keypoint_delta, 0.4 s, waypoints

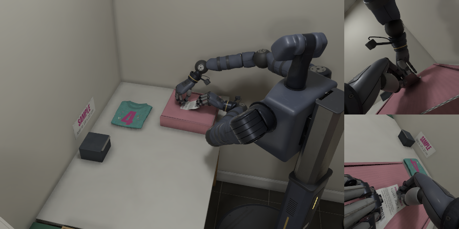R 63 1186 1549, 0 100 0, -92 0 -39, 0, tips 14 44 123, 22 50 125, 4 49 125, -12 51 121, -28 53 109. L 145 1160 1524, -81 52 26, 49 85 -18, 0, tips 16 -39 124, 22 -50 124, 4 -50 125, -12 -47 122, -28 -49 110. Base. Camera 1264, 0 63 77, 100 0 0

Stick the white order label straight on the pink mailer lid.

R501506500501500500501500500t503515494i499491496m500496498r500501500 L500500500500500501500500501t500493498i499504498m501503498r500500500l500500500 B500500500
